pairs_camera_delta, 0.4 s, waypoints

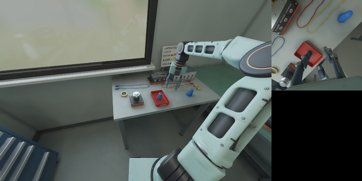R 275 -32 695, -1 73 68, 93 26 -27, 59. Camera 1438, 0 -74 -68

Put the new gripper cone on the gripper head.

position x=+113 y=-15 z=+16 rotation rx=+0.2 ry=+4.7 rz=+4.2 grip=+5
